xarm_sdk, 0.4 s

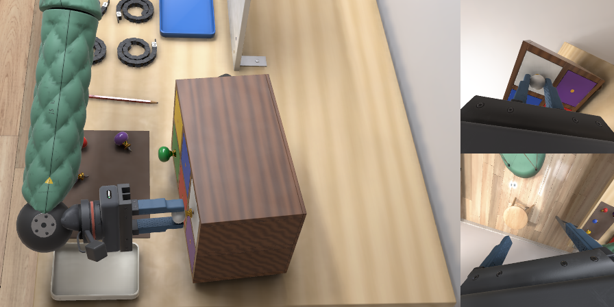R 541 47 400, 0 0 -100, 0 100 0, 110. L 985 466 165, 48 88 -1, 18 -11 -98, 29. Camera 1497 42 1222, -42 43 -80, 61 79 10
right.set_servo_cartesian([541.2, 47.4, 399.8, -179.9, -0.1, -180.0])
right.set_gripper_position(850)
left.set_servo_cartesian([985.0, 466.0, 164.9, -90.5, -11.8, -28.3])
left.set_gripper_position(221)

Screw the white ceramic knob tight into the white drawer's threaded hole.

right.set_servo_cartesian([541.0, 47.6, 399.6, -179.9, -0.1, -180.0])
left.set_servo_cartesian([985.3, 467.6, 165.2, -90.1, -31.0, -28.4])
left.set_gripper_position(337)
